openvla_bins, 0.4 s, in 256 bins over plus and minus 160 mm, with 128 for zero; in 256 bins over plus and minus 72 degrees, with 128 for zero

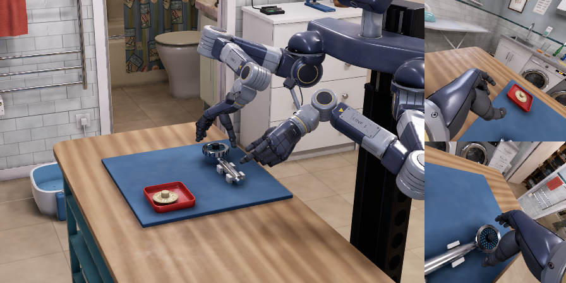R 11 -3 1915, 0 93 38, -89 -18 42, 96, tips 14 -10 123, 21 103 125, 3 103 125, -13 100 121, -28 100 104. L 89 31 1647, -81 46 37, 21 -37 91, 41, tips 15 -8 124, 16 -86 125, 7 -44 74, -10 -40 66, -21 -39 60. Base. Camera 817, 1 -92 -39

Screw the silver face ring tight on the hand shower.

117 93 140 109 125 141 255 128 128 128 128 128 128 128 128 128 128 131 128 128 128 128 128 128 128 128 128 128 109 128 128 128 128 128 128 128 128 128 128 128 128 128 128 128 128 128 128
